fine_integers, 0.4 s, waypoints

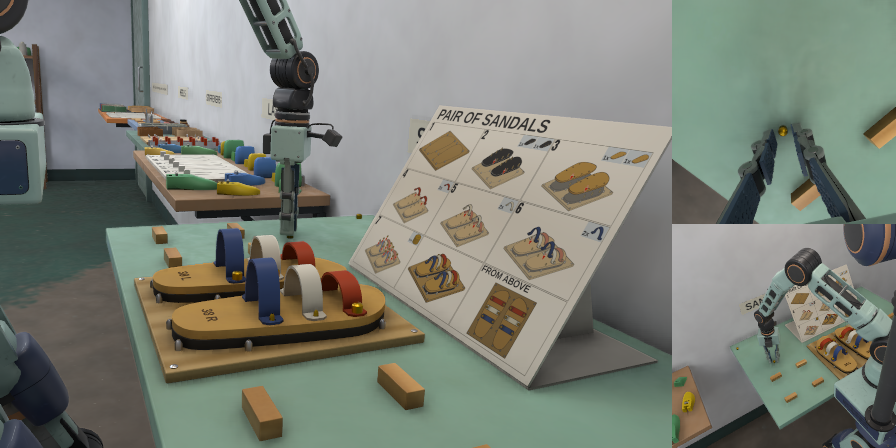R 506 215 25, 0 0 -100, -51 -86 0, 24. Base. Camera 122 -788 283, 42 88 -23, 91 -42 5
50551,21463,2494,30299,-8290,-34,2404,0,0,0

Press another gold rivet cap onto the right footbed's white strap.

50551,21463,1894,30301,-8352,58,2403,-28,-20,0
